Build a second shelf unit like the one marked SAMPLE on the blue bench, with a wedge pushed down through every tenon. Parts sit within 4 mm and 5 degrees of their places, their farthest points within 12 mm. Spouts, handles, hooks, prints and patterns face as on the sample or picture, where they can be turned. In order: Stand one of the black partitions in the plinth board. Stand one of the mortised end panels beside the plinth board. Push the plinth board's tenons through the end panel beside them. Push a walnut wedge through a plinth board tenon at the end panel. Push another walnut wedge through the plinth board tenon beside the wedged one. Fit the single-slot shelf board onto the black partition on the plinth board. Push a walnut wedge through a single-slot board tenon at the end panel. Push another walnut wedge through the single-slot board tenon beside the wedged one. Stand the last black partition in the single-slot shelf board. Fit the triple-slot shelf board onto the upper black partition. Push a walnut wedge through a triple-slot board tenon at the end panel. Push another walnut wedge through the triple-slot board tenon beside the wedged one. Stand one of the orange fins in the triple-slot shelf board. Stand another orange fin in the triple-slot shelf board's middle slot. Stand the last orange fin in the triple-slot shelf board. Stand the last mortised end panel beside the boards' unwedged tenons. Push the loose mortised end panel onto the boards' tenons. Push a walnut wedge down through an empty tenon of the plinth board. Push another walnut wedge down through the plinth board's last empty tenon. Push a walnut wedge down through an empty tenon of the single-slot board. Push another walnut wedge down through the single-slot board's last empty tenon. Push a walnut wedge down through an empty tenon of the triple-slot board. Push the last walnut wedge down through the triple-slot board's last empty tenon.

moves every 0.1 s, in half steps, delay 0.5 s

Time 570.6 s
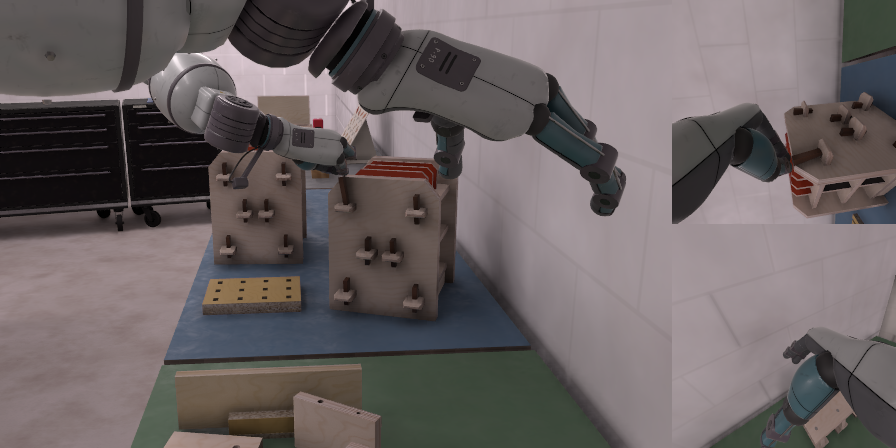C515 R544527397542572555578502438119t521486652i534629654m509630655e394486339 L502561586534547581406515531000t521451654i525435655m509446588e386502633

hold
hold
hold
hold
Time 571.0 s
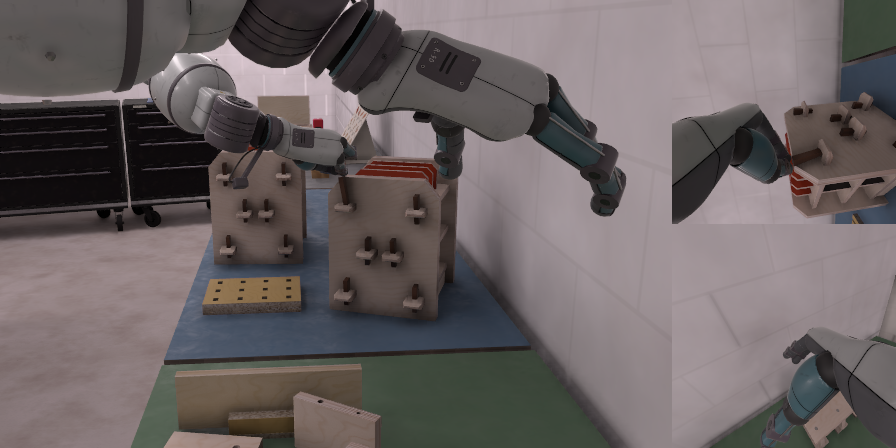C515 R544527397542572555578502438119t521486652i534629654m509630655e394486339 L502561586534547581406515531000t521453654i526436655m509446590e387502633

Lt500497499
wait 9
Li500497501
hold
Li500499500
Lt500493498i501505498m500500498
Lt501488496i502511496m500500496
Lt501492497i501508497
L500500500498500498500t500504499i499496500m500501500
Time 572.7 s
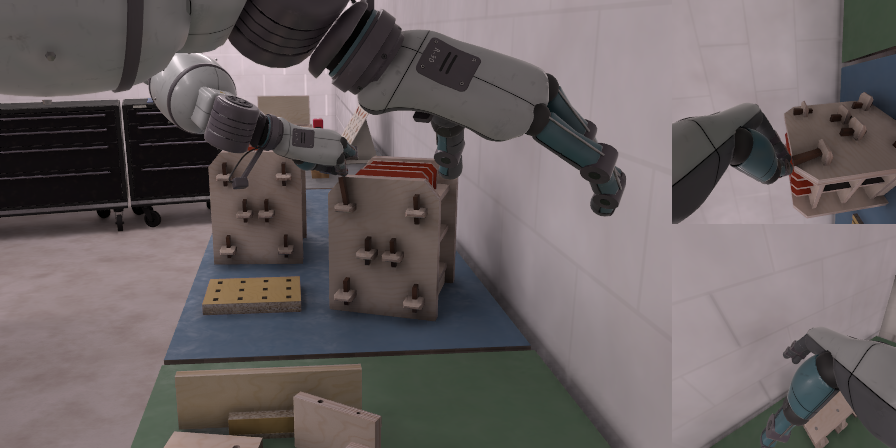C515 R544527397542572555578502438119t521486652i534629654m509630655e394486339 L502561586534547581406515531000t521452653i526435655m509446592e387502633

L500498500496500498500t500516500i499484501m500500504
L498498500494500498500t500518500i498481500
L498498500496500498500i498486500
L498500500496500498500t500506501i498495500
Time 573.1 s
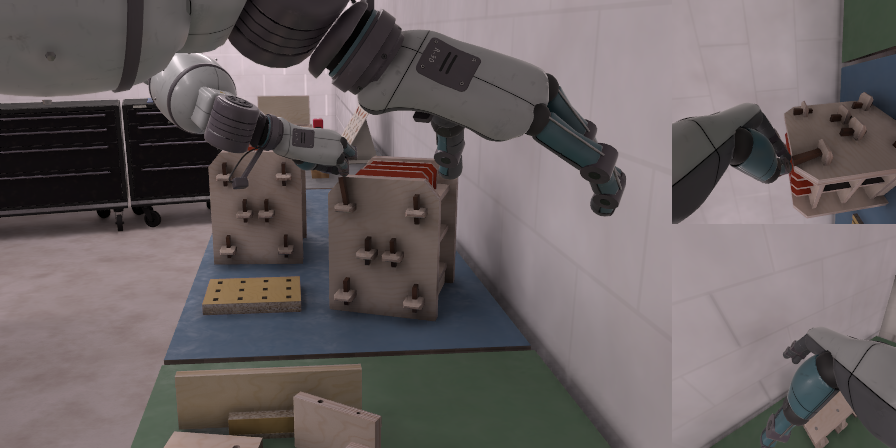C515 R544527397542572555578502438119t521486652i534629654m509630655e394486339 L502561586534547581406515531000t521449653i526435655m509445589e387502633

L500500500496500498500t500501501
L500498500496500498500
L498498500496500498500
L498498500494500498500t500499500
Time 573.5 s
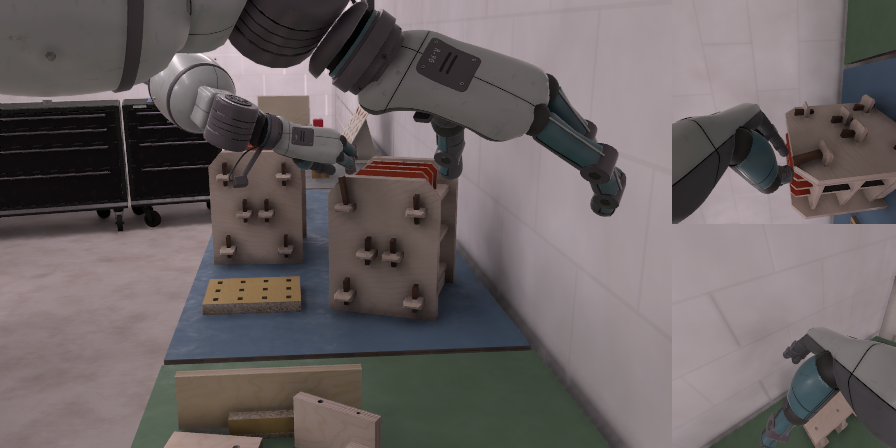C515 R544527397542572555578502438119t521486652i534629654m509630655e394486339 L502561586535549580406517531012t521464652i525419655m509446592e386502633

hold
L500500500496500498500t500499500
hold
L500500500
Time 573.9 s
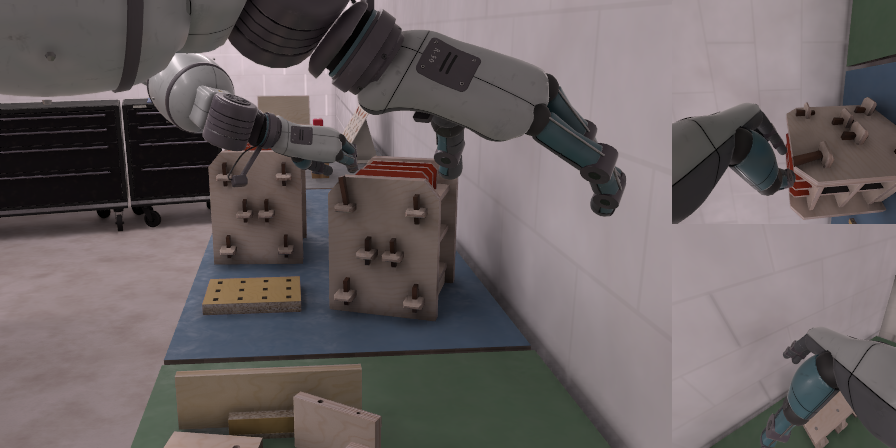C515 R544527397542572555578502438119t521486652i534629654m509630655e394486339 L502560585536551578407519530016t521467653i523416656m509445593e385502634

L500500500498500498500t500499500
L500504502494500498500
L500506502492500498500e494498506
L502506502492502498500
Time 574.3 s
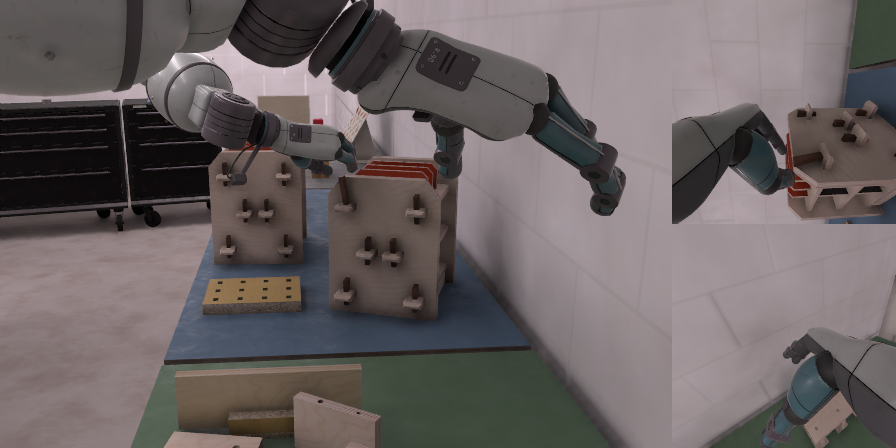C515 R544527397542572555578502438119t521486652i534629654m509630655e394486339 L502560585537553577407521530015t521466653i523417656m509445593e384503635

L502506500492502498500
L500508502490502497500
L500508502490500497500
L502510502490500497500
L504514502492500498500
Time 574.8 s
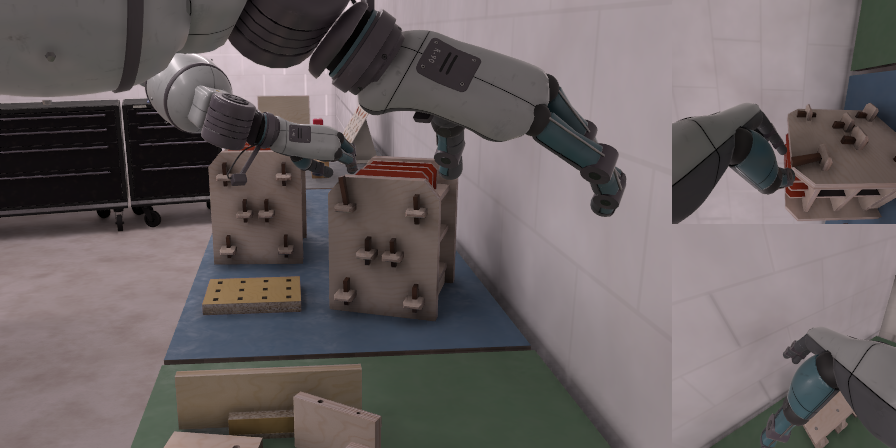C515 R544527397542572555578502438119t521486652i534629654m509630655e394486339 L502561586537555575407524529014t521465653i523417656m509445593e383503635

L504518502492502500500
L504520502492502500500
L504518502492502500500
L502512502
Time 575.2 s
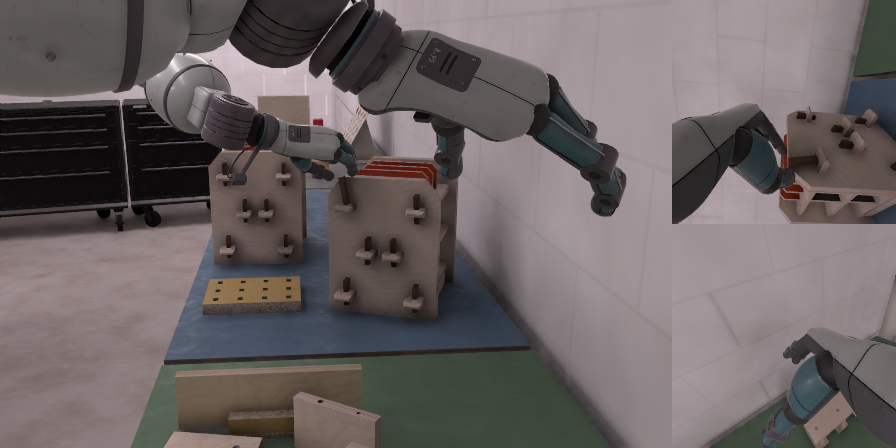C515 R544527397542572555578502438119t521486652i534629654m509630655e394486339 L502563586539559571408527528014t521465653i523417656m509445593e381504637

L500506500
hold
hold
hold
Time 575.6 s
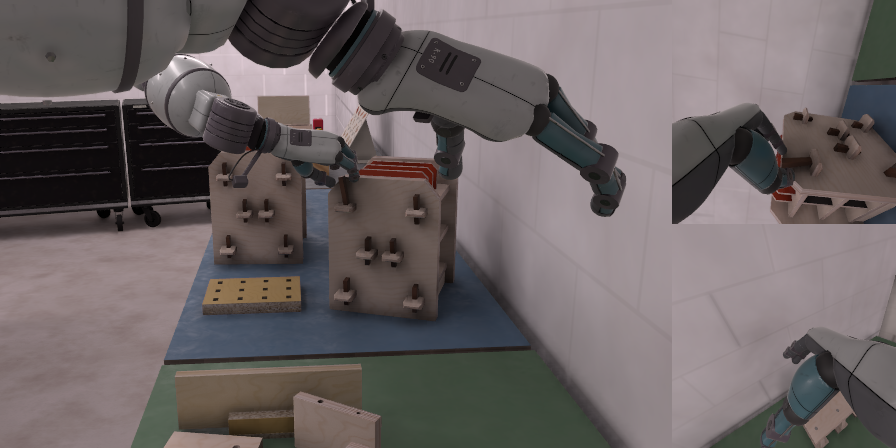C515 R544527397542572555578502438119t521486652i534629654m509630655e394486339 L503566586540562567408529527014t521465653i523417656m509445593e380506637

Lt500498500i500504500
L500500498t500495500i500506500
Li500507500
Lt500495500i501507500
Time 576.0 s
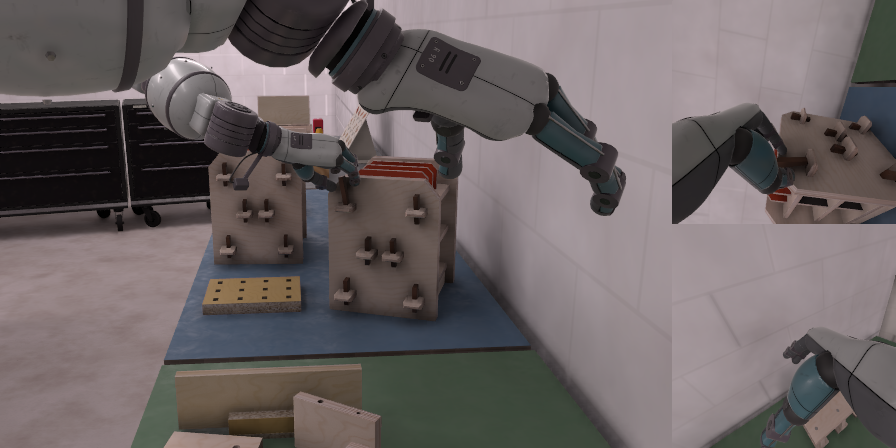C515 R544527397542572555578502438119t521486652i534629654m509630655e394486339 L503568586540564566408530527014t521465653i523417656m509445593e380507638

Lt500496500i501507500
Lt500496500i501507500
Lt500495500i501507500
Lt500495500i501506499
Lt500499499
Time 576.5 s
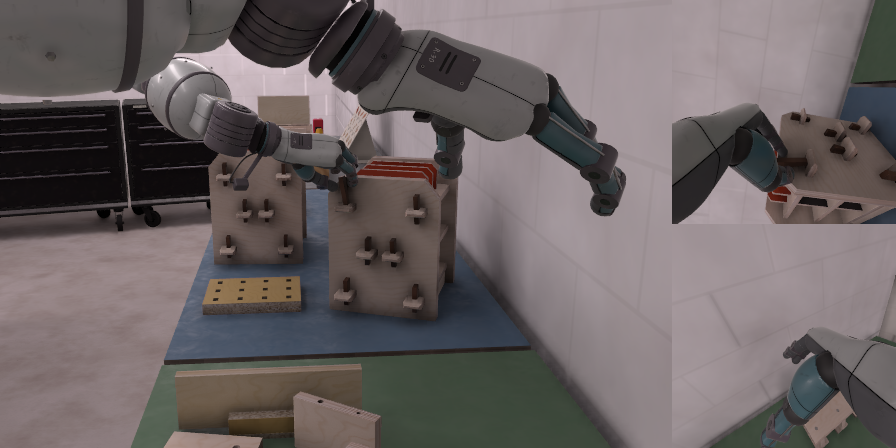C515 R544527397542572555578502438119t521486652i534629654m509630655e394486339 L503568586540564566408530527007t521462653i523422656m509445593e380507637

Lt501493497i502510496m500500498
Lt502486495i503516494m500501496
Lt502482494i503517493
Lm500500496
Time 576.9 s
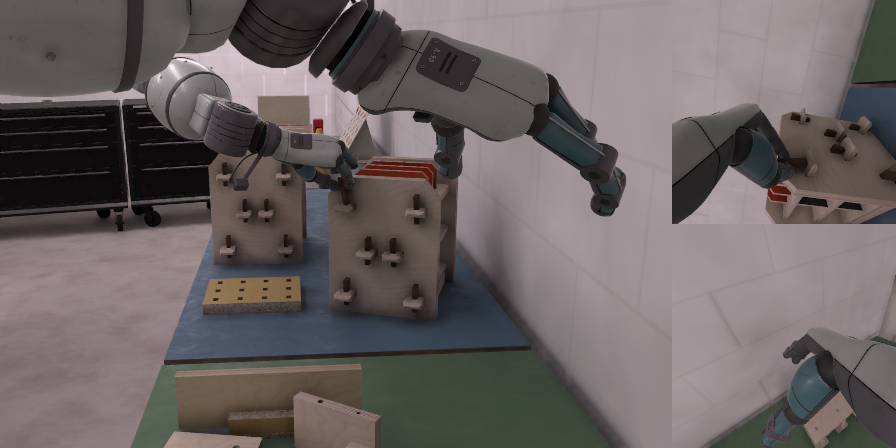C515 R544527397542572555578502438119t521486652i534629654m509630655e394486339 L503568586540564566408530527000t521457654i524430656m509445593e380507637

Lm500500496
Lm500500496
Lm500500496
hold
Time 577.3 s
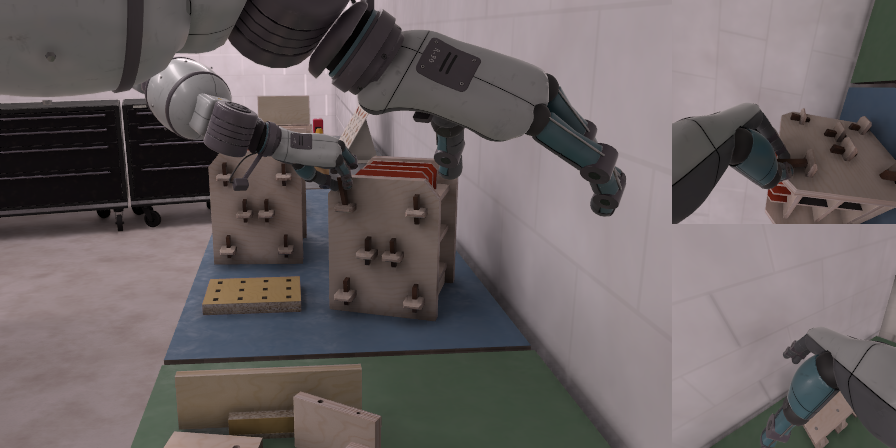C515 R544527397542572555578502438119t521486652i534629654m509630655e394486339 L503568586540564566408530527000t521457653i525432655m509446591e380507637

Lm500500496
hold
Lt503484495m500499497
hold
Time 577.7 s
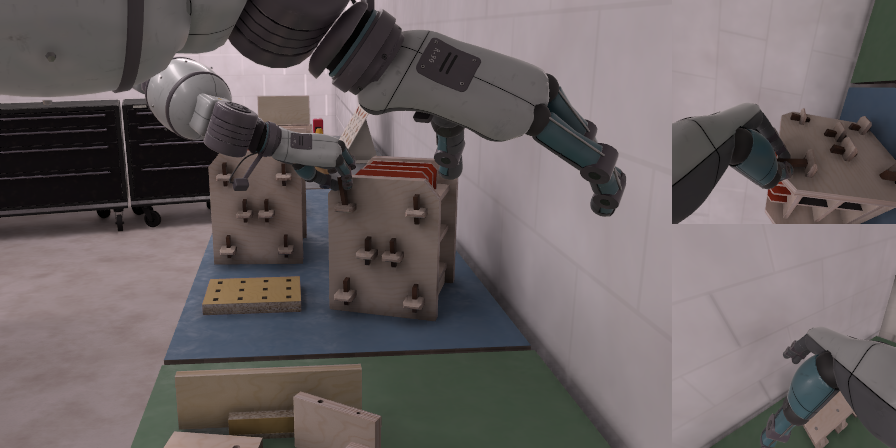C515 R544527397542572555578502438119t521486652i534629654m509630655e394486339 L503568586540564566408530527000t521456653i526432655m509446586e380507637

hold
L500498500502498498500
L498498498502496494500t503483495i502517494m500499499
L498500496505492488500
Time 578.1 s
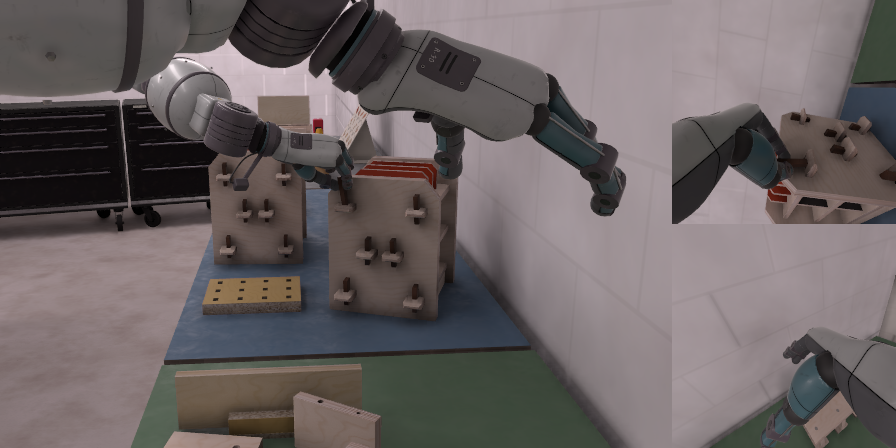C515 R544527397542572555578502438119t521486652i534629654m509630655e394486339 L503568586540564566408530527000t521456653i526432655m509446581e380507637

L498502498507488482500e519512487
L498502500507488482500
L498502500507490484500
L498502500505492490500
L498506500
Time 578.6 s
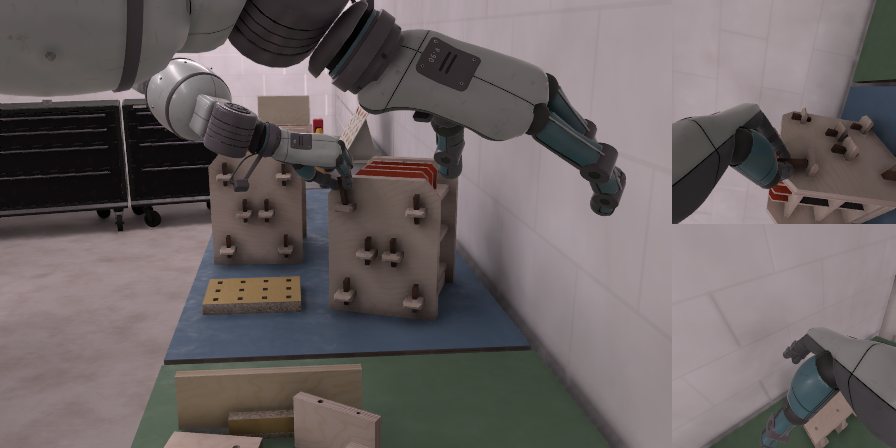C515 R544527397542572555578502438119t521486652i534629654m509630655e394486339 L503567586540562567409531526000t521456653i525432655m509445579e381507637

hold
L498502500
L498502500
L496502502
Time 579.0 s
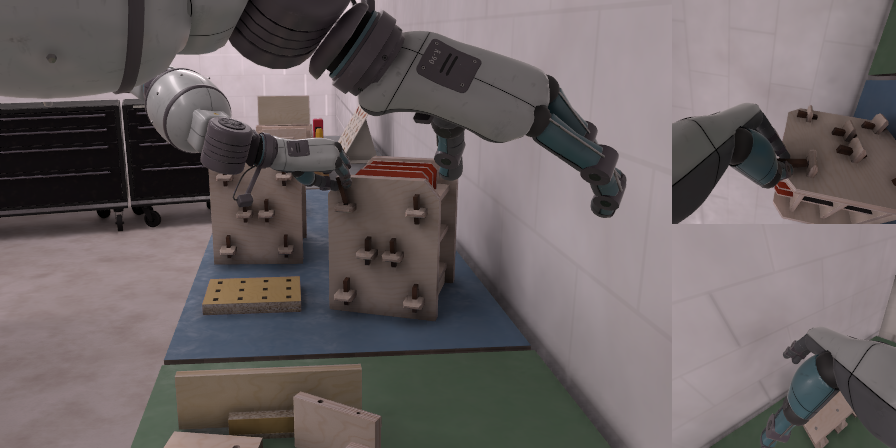C515 R544527397542572555578502437119t521486652i534629654m509630655e394487339 L503568586542555572411541521000t521456653i525432655m509444579e383510635

L498500502502500504500
L500500500502500508500
L504500498503500512500
L506500498505500514500
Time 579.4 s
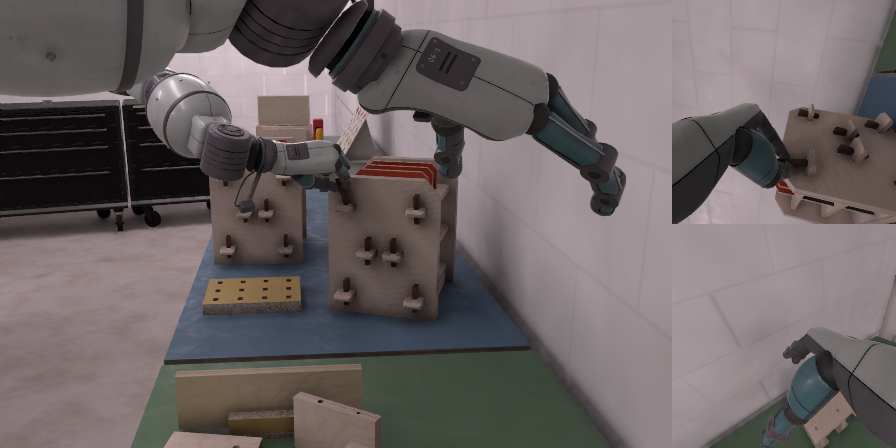C515 R544527397542572555578502438119t521486652i534629654m509630655e394487339 L502568586541554574411542519000t521456653i525432655m509444579e384511634

L508500496505500516500
L508500496505500518500
L508500496505500518500
L508502496503500516500e515482489
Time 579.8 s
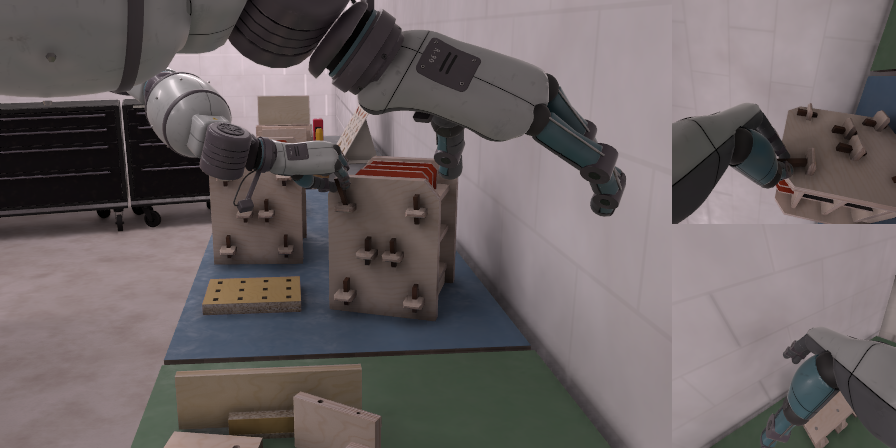C515 R544527397542572555578502438119t521486652i534629654m509630655e394487339 L502568586540554574410540520000t521456653i525432655m509444579e384511634

L508504498503500514500
L508504498503500512500t504483494i503518493
hold
hold
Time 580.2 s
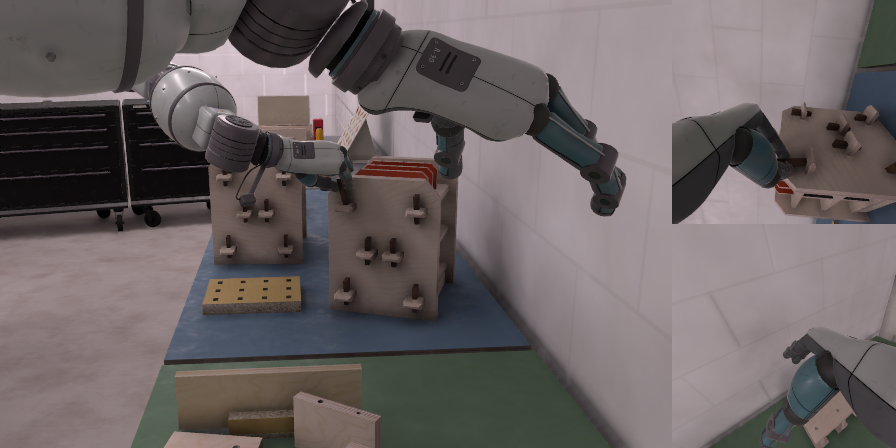C515 R544527397542572555578502437119t521486652i534629654m509630655e394486339 L503569585534555576407529521000t521456653i525432655m509444579e387509632

hold
hold
hold
L500500500
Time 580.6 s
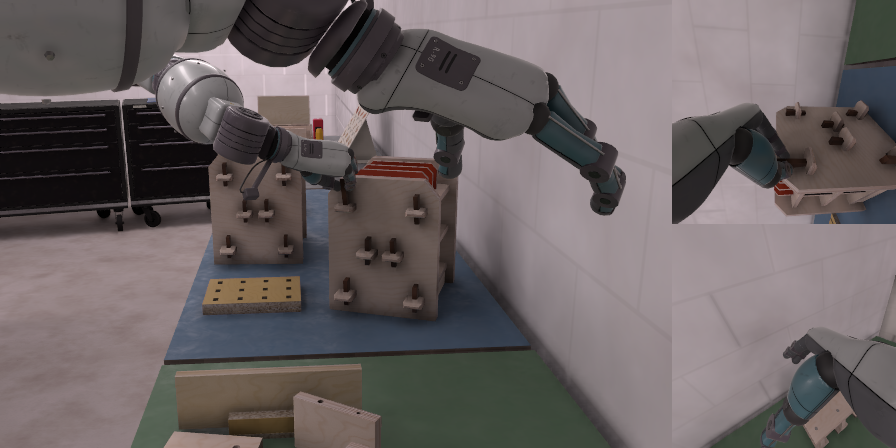C515 R544527397542572555578502438119t521486652i534629654m509630655e394486339 L504569585529556578404519522000t521455653i525432655m509444579e390506630

hold
hold
hold
hold
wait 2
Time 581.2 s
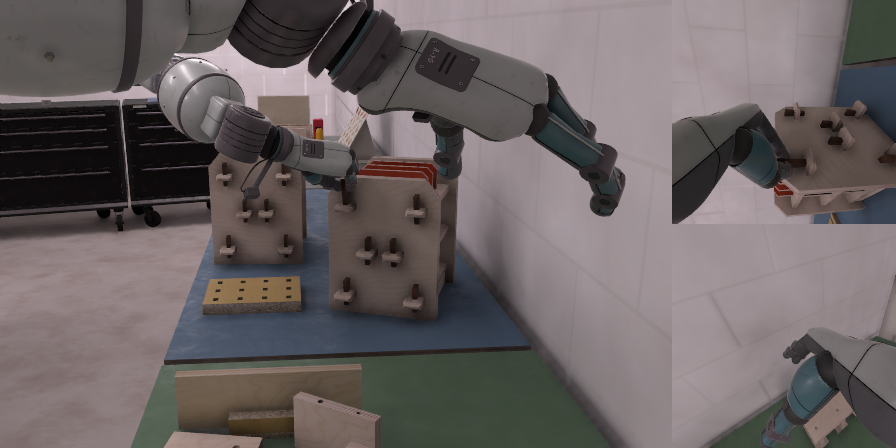C515 R544527397542572555578502438119t521486652i534629654m509630655e394486339 L505569585528556578404518522000t521455653i525432655m509444579e390506630

hold
Lt503488497i502512496
Lt501496499i501504499
Lt500501500i500499500
hold
Lt500501500
Li500499500
Lt500503500i499497500
Lt501507500i499490499m500500502
Lt501509500i499490499m500502508
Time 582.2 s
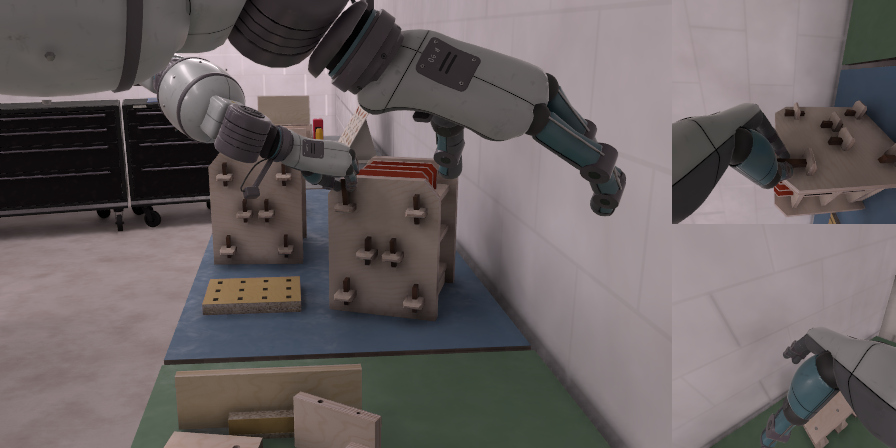C515 R544527397542572555578502438119t521486652i534629654m509630655e394486339 L505569584528556578404518522000t521458653i524430656m509444579e390506630

Lt500505500i499493499m500501505
Lt500501500m500501508
Lt500498500m500499505
Li500501500m500498504
Lt500498500m500500503
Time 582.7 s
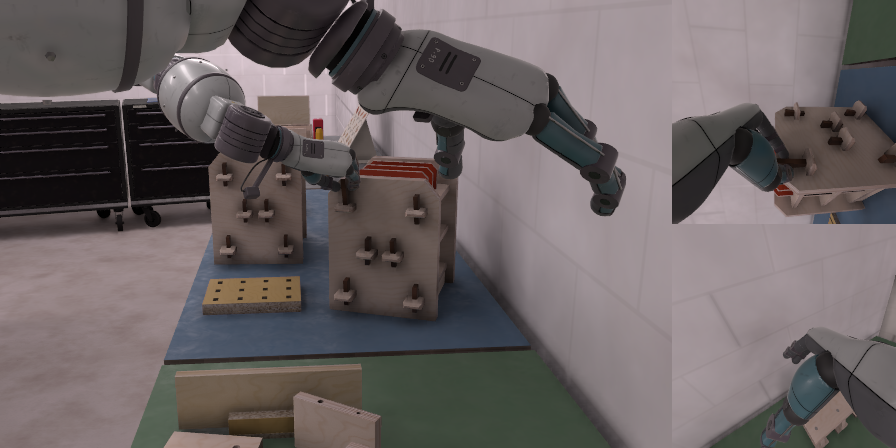C515 R544527397542572555578502438119t521486652i534629654m509630655e394486339 L505569585528556578404518522007t521462653i524425655m509444580e390506630

L500500500502500500500m500500502
L500496500504502500500
L498492498508502500500m500500502
L496488498510502501500
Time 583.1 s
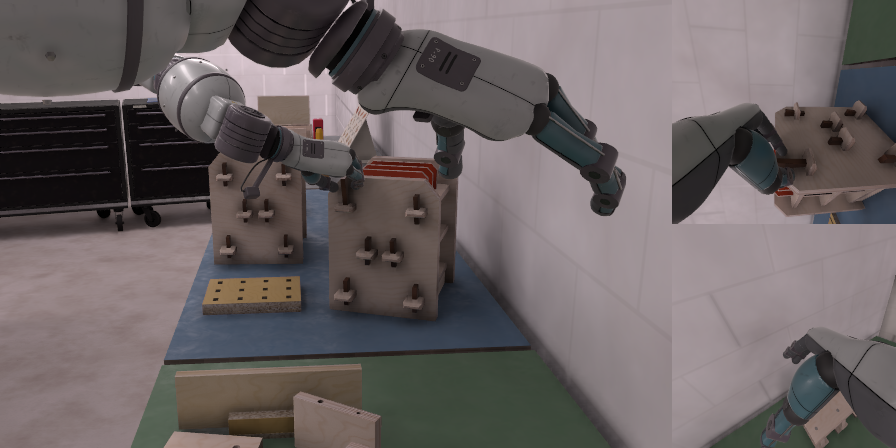C515 R544527397542572555578502438119t521486652i534629654m509630655e394486339 L505569585528556578404518522012t521465653i523420654m509445589e390506630

L496486496512502501500
L498482498512504501500
L498480498510504501500
L498476500504504500500
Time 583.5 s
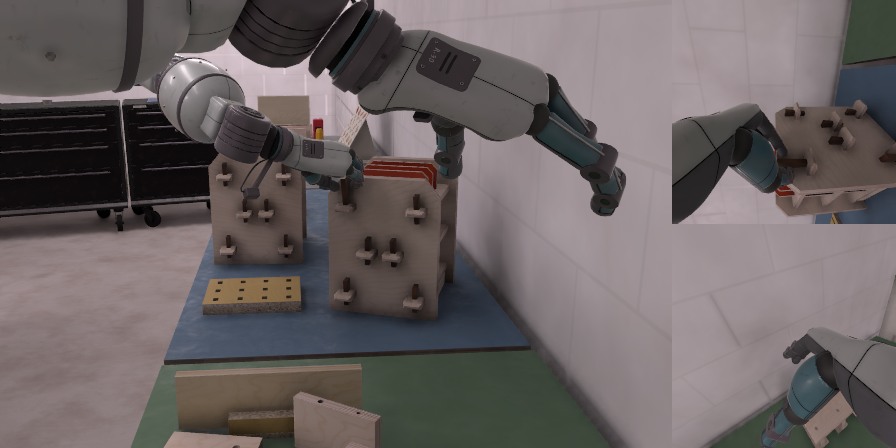C515 R544527397542572555578502438119t521486652i534629654m509630655e394486339 L505568585529555579404517523010t521463653i523421654m509445591e390506630

L496472500502506500500t500498500
L494478504500506500500t500495500i500503500
L490490505500506500500
L492500508t500496500i501503500
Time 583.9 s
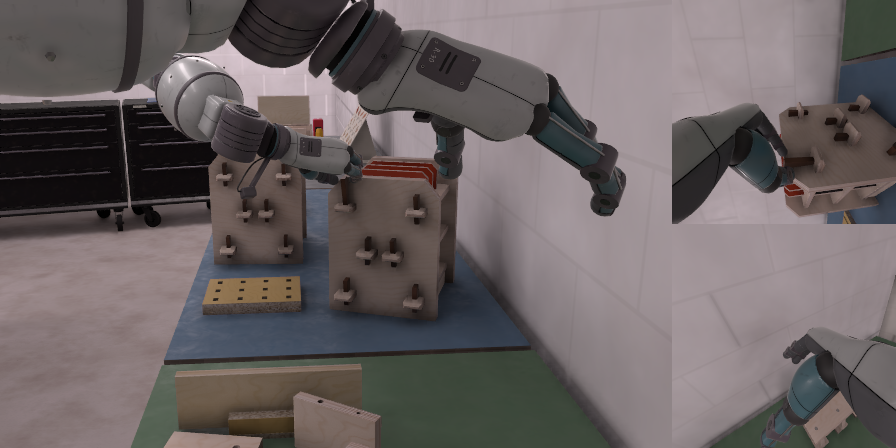C515 R544527397542572555578502438119t521486652i534629654m509630655e394486339 L504565584530548582405515526010t521463653i523421654m509445593e391504629

L494502506t500496500i501504500
Lt500496500
Lt500496500i500503500
Lt500496500i500503500
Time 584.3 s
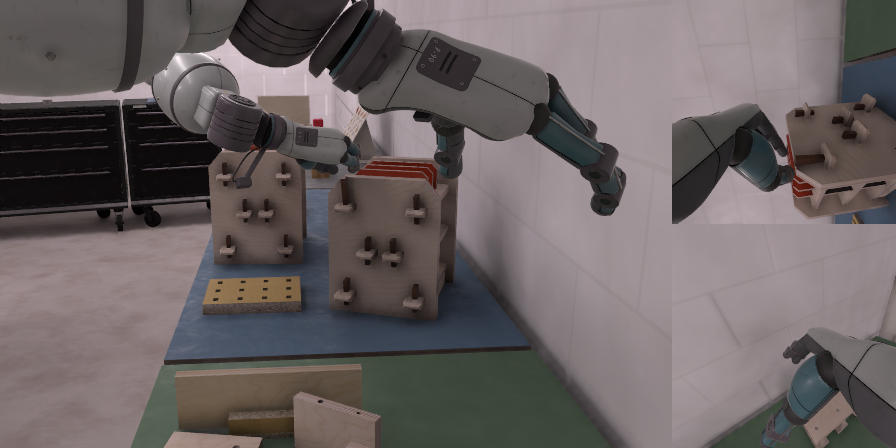C515 R544527397542572555578502438119t521486652i534629654m509630655e394486339 L503560584533547581406515530006t522460653i523422655m509445593e389502631

Lt500496500i500503500
Lt499496500i500504500
Lt499496500i500504500
Lt500497500i501504500
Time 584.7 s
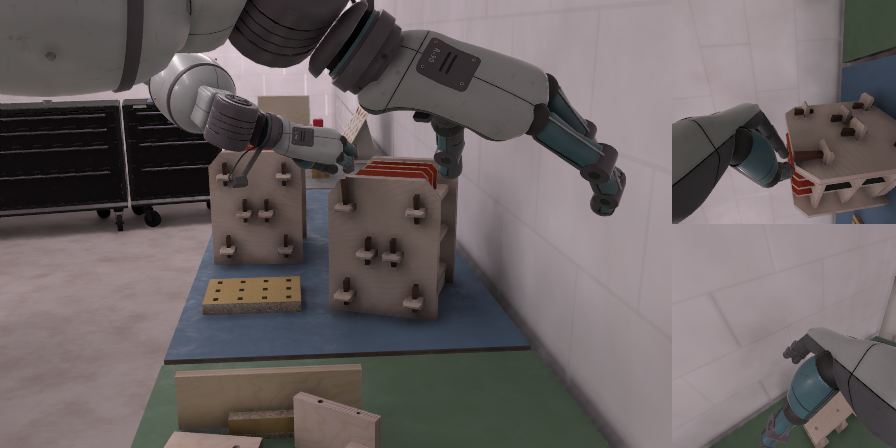C515 R544527397542572555578502438119t521486652i534629654m509630655e394486339 L502560585534547581406515531000t522455653i524426655m509445593e386502633

Li500504500
Lt500496499i500502499m500501500
L498504500t501490497i501508497m500501498e502494500
L494512500t501495499i501504499m500501496
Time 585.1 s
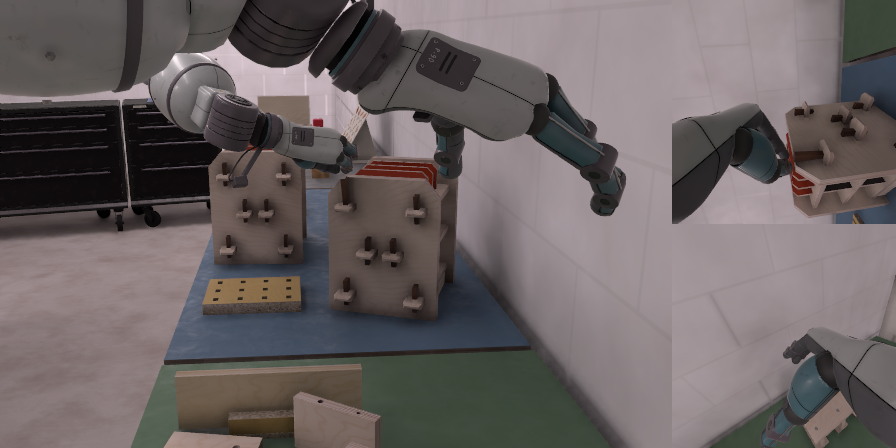C515 R544527397542572555578502438119t521486652i534629654m509630655e394486339 L502560585534547581406515531000t521451653i524430655m509445593e387502633

L494518500
L498520502m500500496
L502522506m500500497
L502530508m500499497
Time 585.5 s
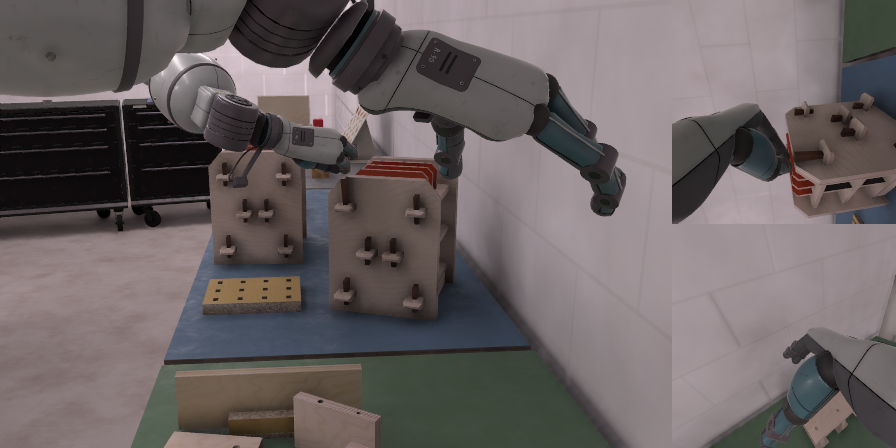C515 R544527397542572555578502438119t521486652i534629654m509630655e394486339 L502560585534547581406515531000t521449653i525432655m509446593e387502633

L502532508
L500534508t500497499i501506498
L500532508t501495498i502510497m500500501
Lt501489496i503518494m500500499
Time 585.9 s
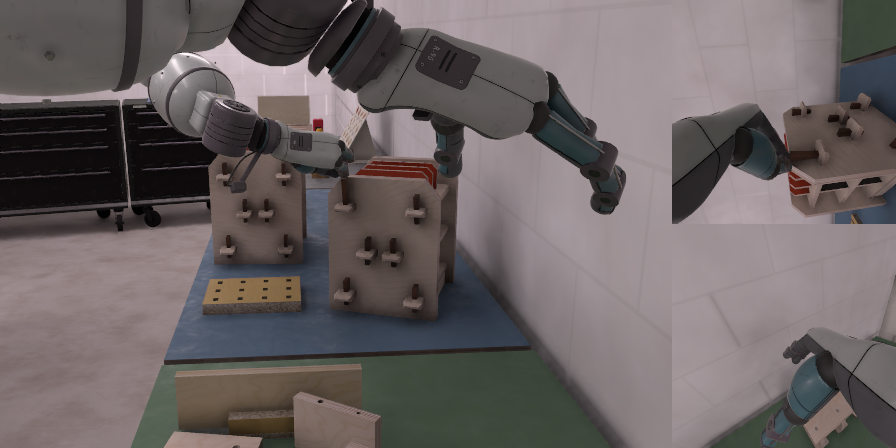C515 R544527397543572555578501438119t521486652i534629654m509630655e394486339 L501562585535547581406515531000t521448654i524431656m509446588e387503633

Lt501486494i504523492m500500497
Lt501491497i503519494m500500496
Lt500499500i502511497m500500496
Lt500503501i502508498m500500497
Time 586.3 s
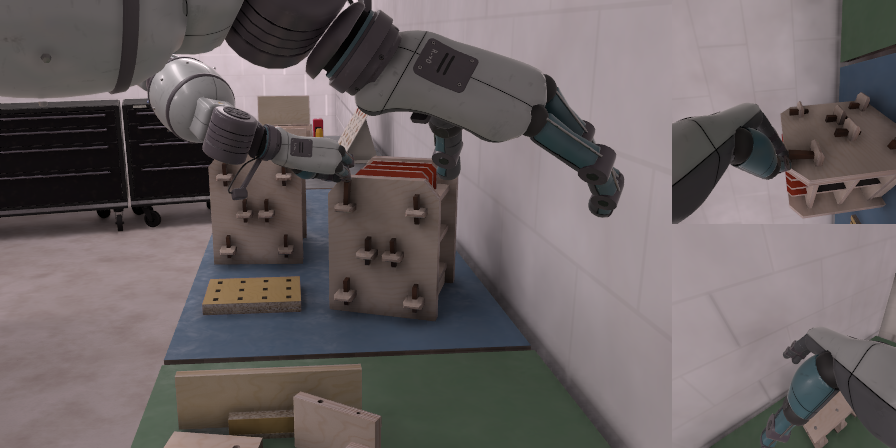C515 R543527397542572555578502438119t521486652i534629654m509630655e394487339 L502565586535546581406517531000t522446653i524427657m509445586e387504633

L498520508t500502500m500500499
L496522508m500500502
L495526510t500497499i502511497m500500504
L495532510t501490496i503518494m500500503
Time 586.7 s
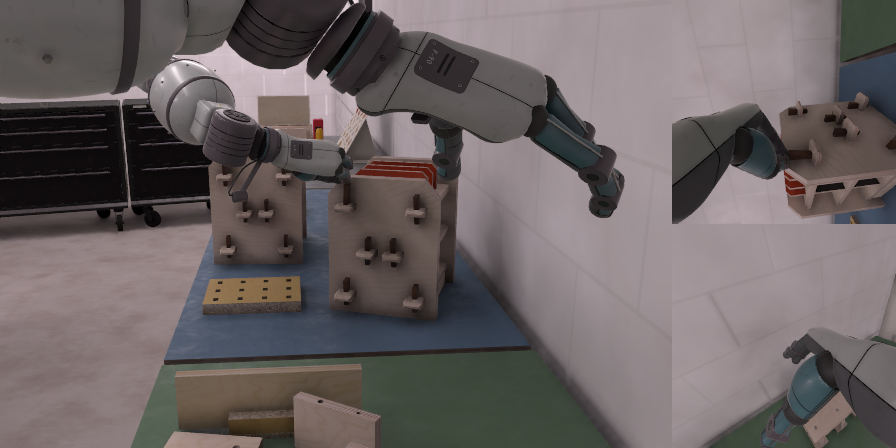C515 R543527397542572555578502438119t521486652i534629654m509630655e394487339 L502566586536546581407517531000t522443652i524428656m509445583e387505633

L497536510t502486495i504523492m500500499
L500536508t501491497i503519494m500500496e502502496
Lt501500500i502510497
L502524508t500503500i502507498m500499497
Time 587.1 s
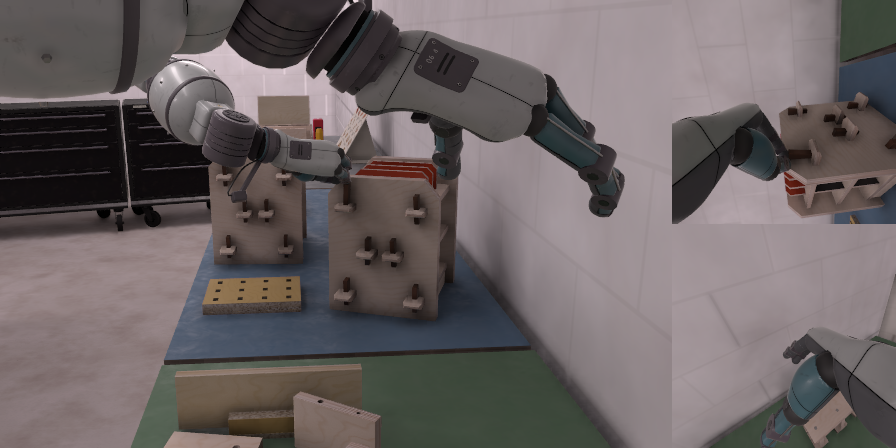C515 R543527397542572555578502438119t521486652i534629654m509630655e394487339 L501566586536546581407517531000t521446652i524427657m509445582e386505633

Lm500500501
Lt500501500m500500503
Lt500497499i502511497m500501505
L500522508t501491497i503518494m500500502
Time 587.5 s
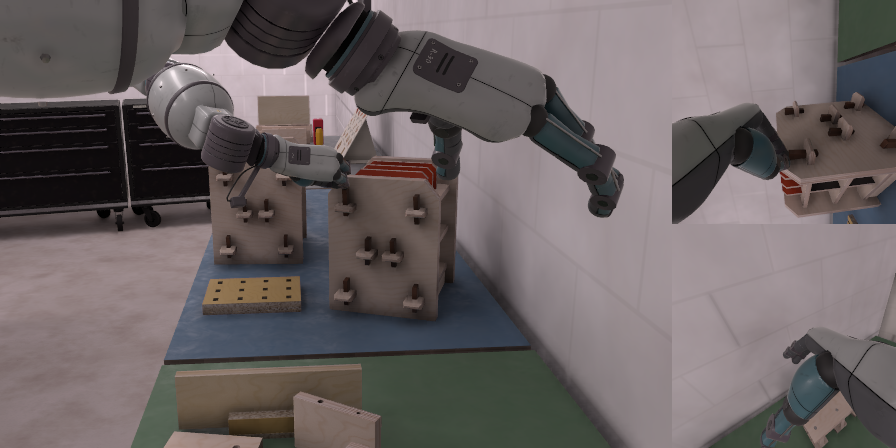C515 R543527397542572555578502438119t521486652i534629654m509630655e394487339 L501568586536546581407517532000t521443652i524428656m509445581e386506633

L500526508t502487495i504522492m500500499
L502530508t501492497i503518494m500500496
L502530508t500501500i502510497
L500528508t500503501i502507498m500499497
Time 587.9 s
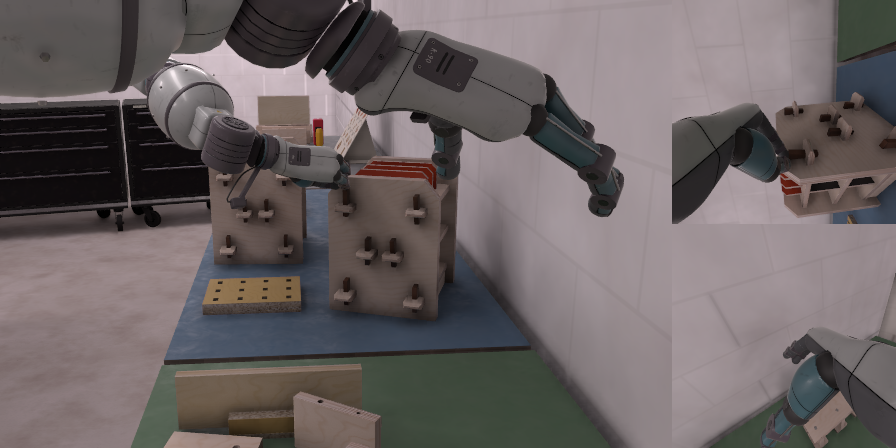C515 R543527397542572555578502438119t521486652i534629654m509630655e394486340 L501569586536546581407517532000t521446652i524427656m509445582e387506632

Lt500503501m500500501
Lm500500503
Lt501495498i503515496m500501504
Lt502488495i504521493m500500501
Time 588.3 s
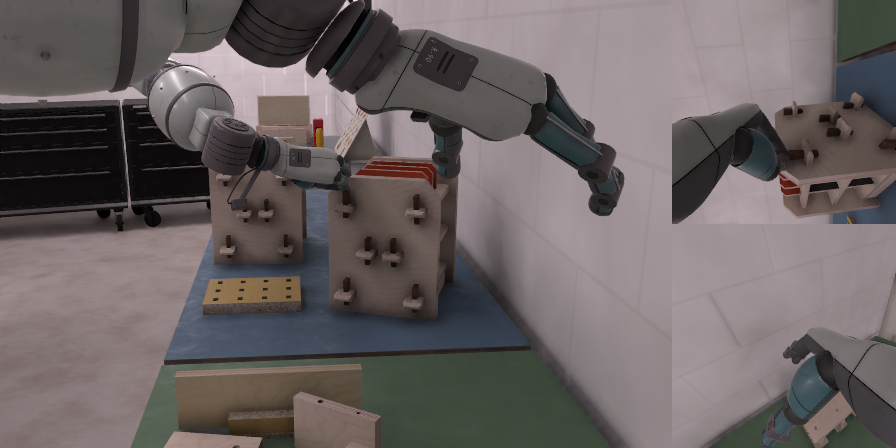C515 R543527397542572555578502438119t521486652i534629654m509630655e394486340 L501569586536546581407517532000t521443651i524428656m509445581e387506632

Lt502487495i504522492m500499498
L497522510t501493498i503517494m500500496
L495518510t500501501i502509498m500500497
L496510506t500504501i502507498m500500498
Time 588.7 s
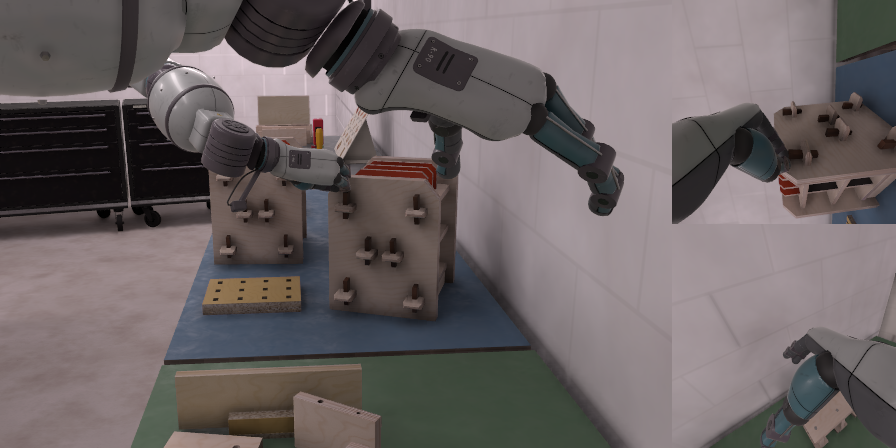C515 R543527397542572555578501438119t521486652i534629654m509630655e394486340 L501570586536546581407517532000t521446652i524427656m509445582e387506632

L498500500t500504501i502507499m500500501
L498490492t500509501i501503499m500500502
L497484480t500517502i499493500m500502509
L496482458t500521501i498486499m500501511
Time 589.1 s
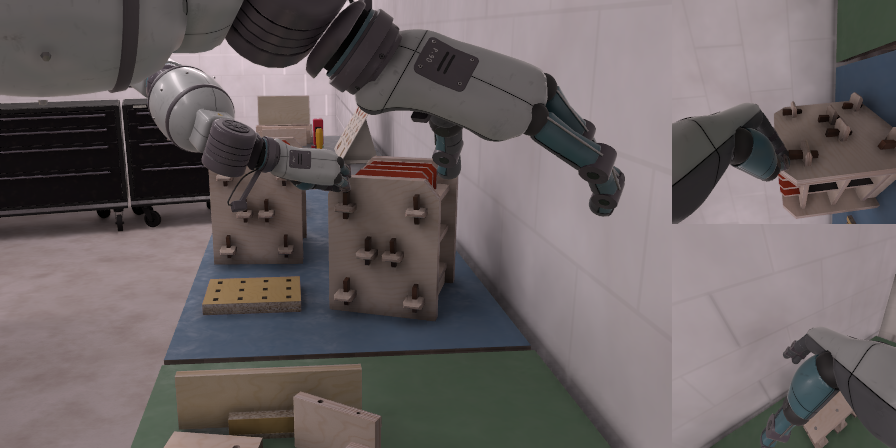C515 R544527397542572555578502438119t521486652i534629654m509630655e394486339 L501570586536546581407517532000t522442651i524427656m509445580e387506632

L495484444m500501509e531490474
L497490448t500508500m500499505
L500494466
L501502486
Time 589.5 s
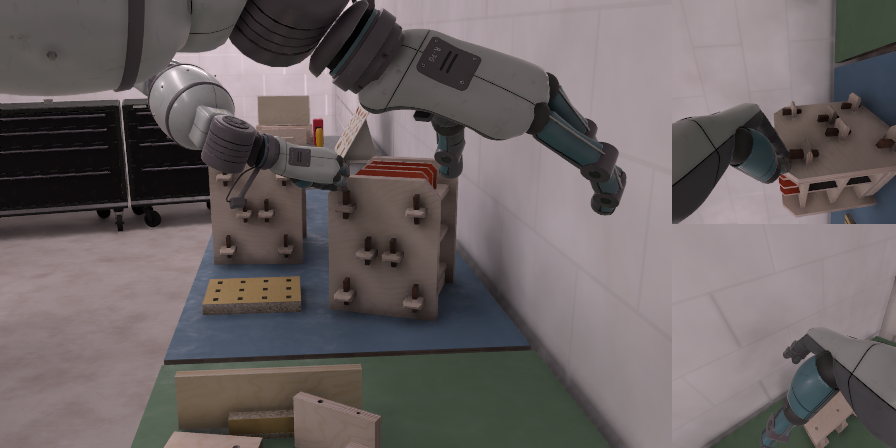C515 R544527398542572555578501438119t521486652i534629654m509630655e394486339 L500569585535547581406515531000t521450652i525430656m509445581e387506633

hold
hold
hold
Lt500499500
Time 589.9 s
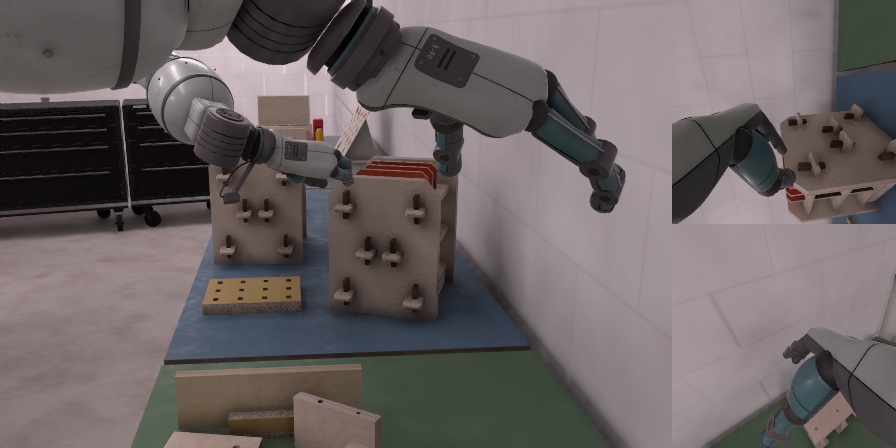C515 R544526397543572555578501437119t521486652i534629654m509630655e393486339 L500565575535547581406515531016t521468653i523416655m509446592e391504629

hold
hold
L500506500
hold
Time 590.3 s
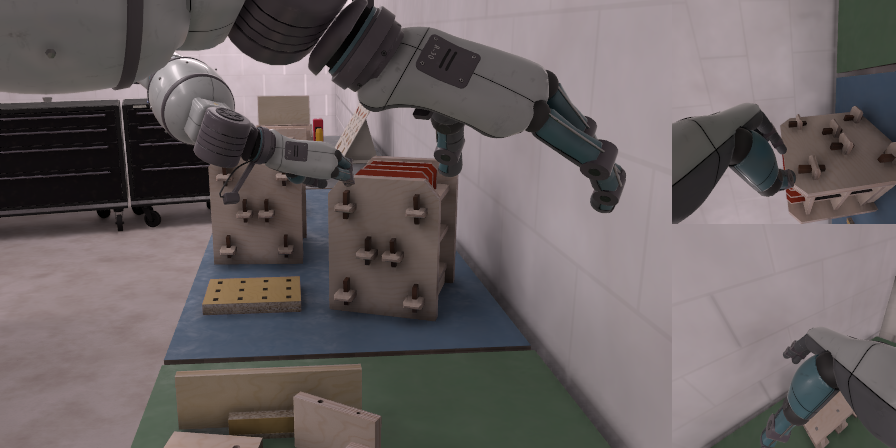C515 R544526398543572555578501438119t521486652i534629654m509630655e394486339 L500565575534547581406515531017t521468653i523415655m509446592e392504628

hold
hold
L491484486
L479464473t500502500i500498500
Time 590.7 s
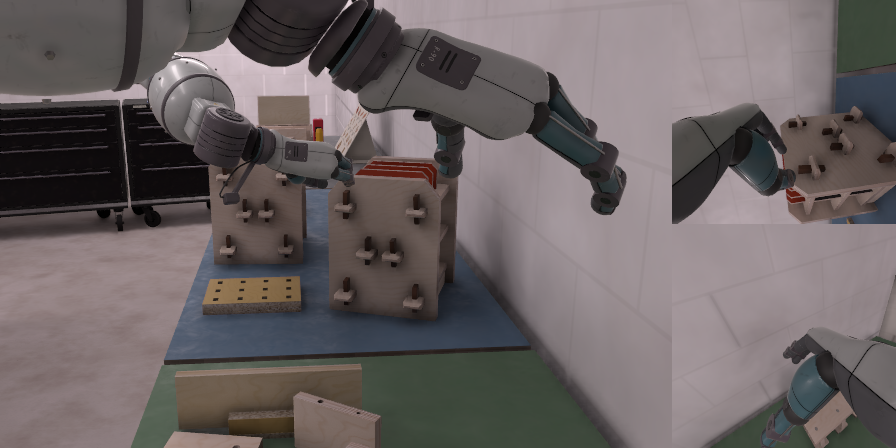C515 R544527397542572555578501438119t521486652i534629654m509630655e393486339 L500565574534547581406515531016t522467653i523415655m509446592e392504628

L468442458t500505500i499495500e506474496
L464436456t500508500i499492500e508468494
L464436454t500510500i499490500e510470491
L468442460t500511500i499490499e508474490
L475458471t500512500i499490499
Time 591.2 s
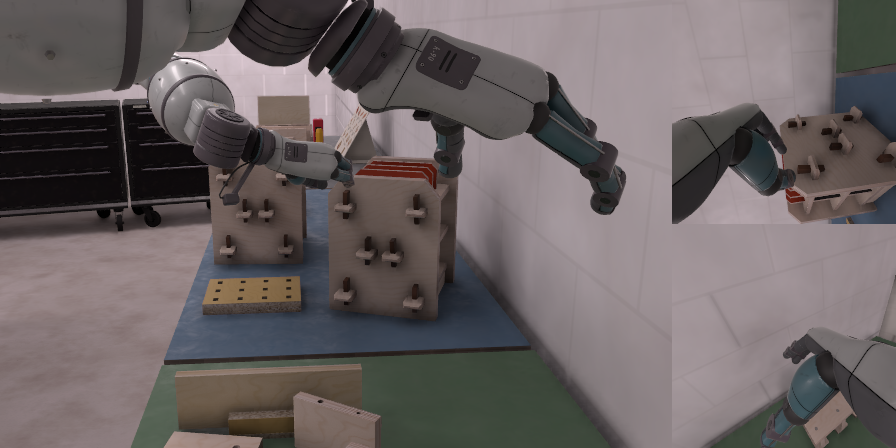C515 R544527397542572555578501438119t521486652i534629654m509630655e394486339 L499565574534547581406515531016t522467653i523415655m509446592e393504627

L485474481t500509500i500492500
L494490492
Li500499500
L500500500
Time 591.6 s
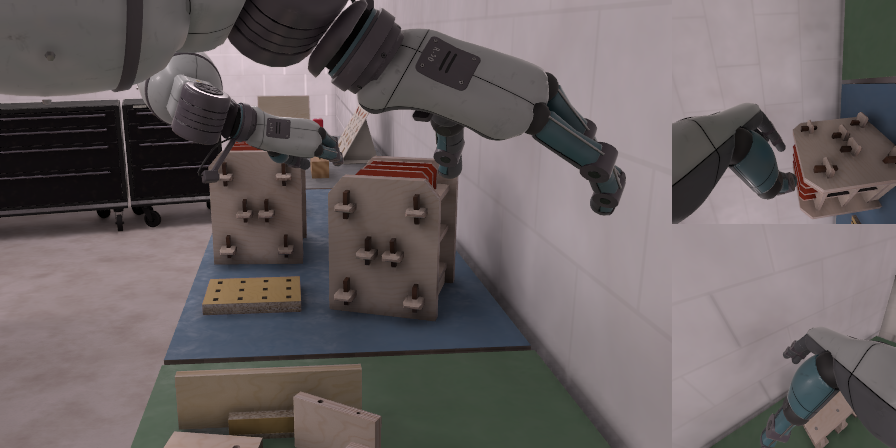C515 R544527397543572555578501438119t521486652i534629654m509630655e393486339 L492551564535547581406515532031t521477653i522405655m509446592e394498626

hold
hold
hold
hold
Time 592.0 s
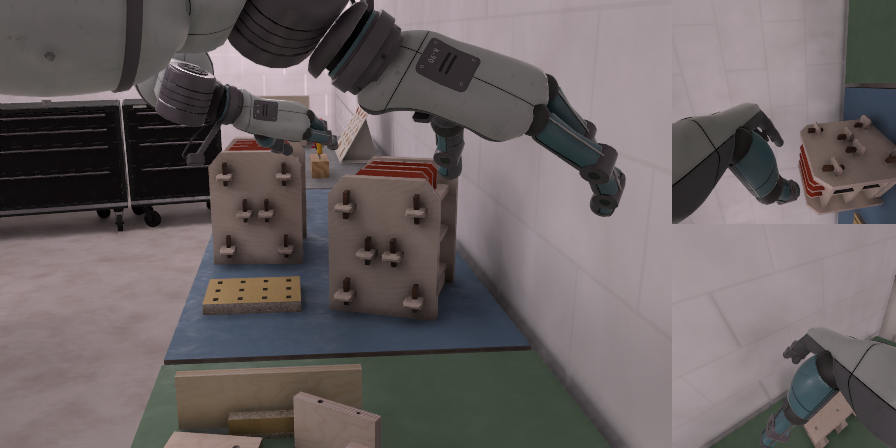C515 R544527397542572555578502438119t521486652i534629654m509630655e394486339 L489546561535547581406515531045t521487653i521396655m509446592e395496625

L500500500
hold
hold
L500500500
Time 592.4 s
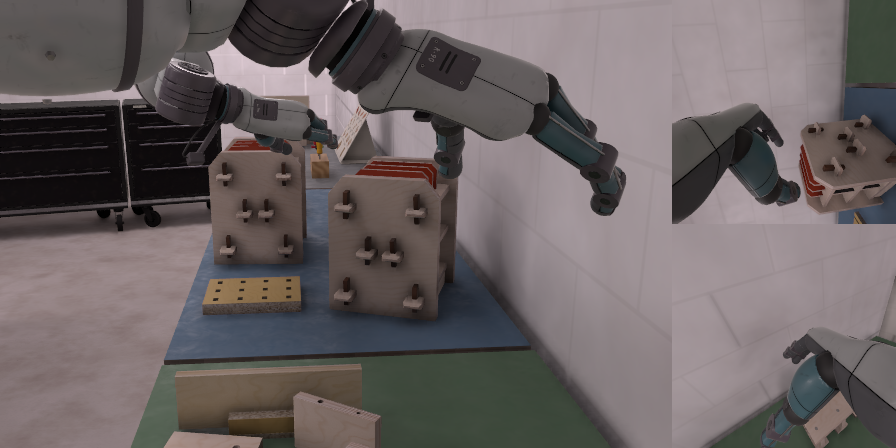C515 R544527397542572555578502438119t521486652i534629654m509630655e394486339 L489545561534547581406515531046t521487653i521397655m509446592e395496625

hold
hold
hold
hold
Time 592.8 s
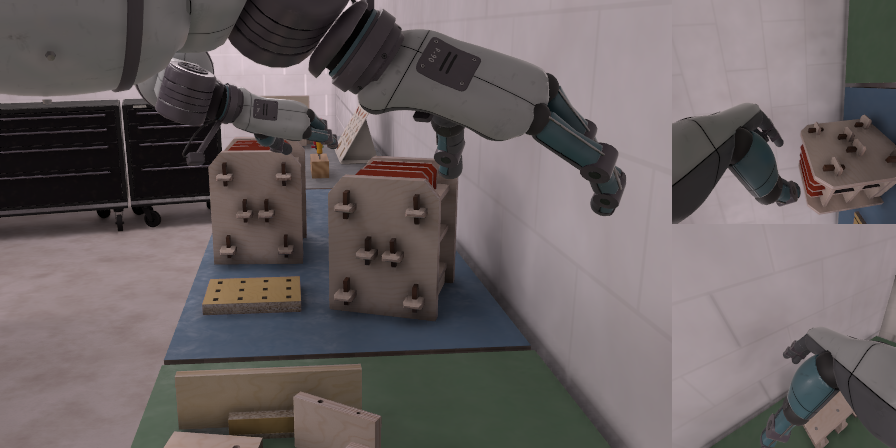C515 R544527397542572555578502438119t521486652i534629654m509630655e394486339 L489545561534547581406515531046t521487653i521397655m509446592e395496625

done
